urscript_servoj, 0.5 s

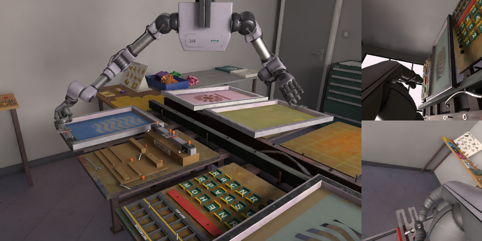R joints -7 51 64 19 -64 92, 288 -762 80, 0 5 -100, -14 -99 -5, 4, tips 16 32 108, 22 58 109, 5 44 65, -12 42 58, -28 39 52. L joints -24 35 132 -11 -51 4, 427 413 282, 42 53 -74, -90 36 -26, 96, tips 15 12 123, 26 -105 124, 5 -106 125, -16 -106 122, -40 -102 103. Torso joints 707. Base. Camera 1685 23 668, -93 -9 -36, -9 100 0
servoj([-0.1283, 0.8868, 1.1253, 0.3327, -1.1243, 1.6119]) # right
rq_move(245) # right
set_thumb([0.016, 0.032, 0.108]) # right
set_index([0.022, 0.058, 0.109]) # right
set_middle([0.005, 0.044, 0.065]) # right
set_ring([-0.012, 0.042, 0.058]) # right
set_little([-0.028, 0.039, 0.052]) # right
servoj([-0.4169, 0.6106, 2.3065, -0.1842, -0.8975, 0.0654]) # left
rq_move(0) # left
set_thumb([0.015, 0.012, 0.123]) # left
set_index([0.026, -0.105, 0.124]) # left
set_middle([0.005, -0.106, 0.125]) # left
set_ring([-0.016, -0.106, 0.122]) # left
set_little([-0.040, -0.102, 0.103]) # left
set_torso([0.707])
set_base([0.000, 0.000, 0.0000])

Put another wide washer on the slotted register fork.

servoj([-0.1078, 0.8641, 1.0941, 0.3007, -1.1103, 1.6064]) # right
rq_move(255) # right
set_thumb([0.016, 0.036, 0.107]) # right
set_index([0.022, 0.054, 0.107]) # right
set_ring([-0.011, 0.041, 0.058]) # right
set_little([-0.027, 0.038, 0.053]) # right
servoj([-0.4169, 0.6118, 2.3067, -0.1842, -0.8980, 0.0665]) # left
